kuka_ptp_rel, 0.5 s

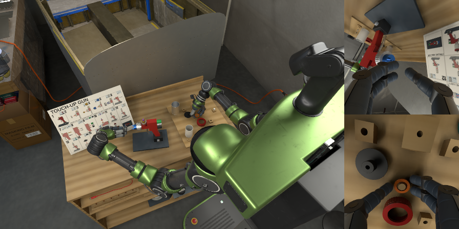R joints 0 21 73 40 -96 89, 593 -146 906, 1 0 -100, 8 -100 0, 30, tips 0 -24 145, 12 23 146, -12 22 147. L joints 32 21 88 44 -75 -155, 633 344 1075, 27 -80 -54, 86 45 -25, 11, tips 0 15 146, 12 -13 146, -12 -13 147. Torso joints 736. Base. Camera -84 457 2066, 52 -32 -79, -53 -85 -1

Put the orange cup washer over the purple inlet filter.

R: GRIP(6.6)
R: SET_thumb({thumb_x 0.0, thumb_y 6.4, thumb_z -1.4})
R: SET_index({index_x 0.0, index_y -4.1, index_z -0.9})
R: SET_middle({middle_x 0.0, middle_y -5.1, middle_z -0.9})
L: GRIP(11.2)
